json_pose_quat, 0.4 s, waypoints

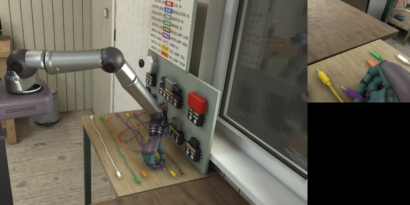R 512 -350 -3, 15 -41 -90, -90 -42 5, 1, tips 18 33 106, 19 56 108, 6 44 73, -10 40 65, -21 39 58. Base. Camera -85 -1220 742, 49 78 -39, 86 -50 7
{"arm": {"position": [0.512, -0.350, -0.003], "rotation": [0.139, 0.826, -0.518, 0.176], "gripper": 0.001, "thumb": [0.018, 0.033, 0.106], "index": [0.019, 0.056, 0.108], "middle": [0.006, 0.044, 0.073], "ring": [-0.010, 0.040, 0.065], "little": [-0.021, 0.039, 0.058]}, "base": [0.000, 0.000, 0.000]}

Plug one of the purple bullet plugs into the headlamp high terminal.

{"arm": {"position": [0.510, -0.350, 0.004], "rotation": [0.140, 0.826, -0.518, 0.175], "gripper": 0.000, "thumb": [0.018, 0.039, 0.104], "index": [0.020, 0.051, 0.106], "middle": [0.006, 0.044, 0.069], "ring": [-0.010, 0.040, 0.061], "little": [-0.020, 0.040, 0.055]}}
